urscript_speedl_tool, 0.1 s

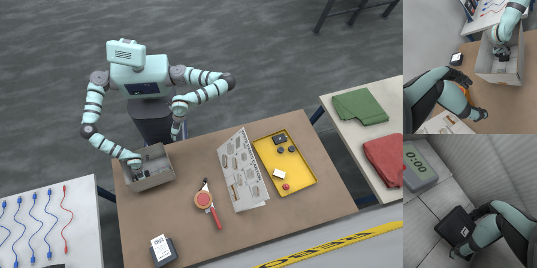R -401 1450 393, -22 95 20, 33 27 -90, 70, tips 12 -3 105, 17 77 106, 3 80 105. L -153 1127 546, 5 99 16, 30 -17 94, 57, tips 13 -4 105, 18 -74 106, 4 -74 106. Base. Camera 1480, -2 90 43, 100 2 0

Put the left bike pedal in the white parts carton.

speedl(in_tool([0.000, 0.002, -0.007, 0.00, 0.00, 0.00]), a=5) # right
rq_move(18) # right
set_thumb([0.000, 0.000, 0.000]) # right
set_index([0.000, 0.000, 0.000]) # right
set_middle([0.000, 0.000, 0.000]) # right
speedl(in_tool([0.000, 0.000, 0.000, 0.00, 0.00, 0.00]), a=5) # left
rq_move(76) # left
set_thumb([0.000, 0.000, 0.000]) # left
set_index([0.000, 0.000, 0.000]) # left
set_middle([0.000, 0.000, 0.000]) # left
set_base([0.000, 0.000, 0.00])
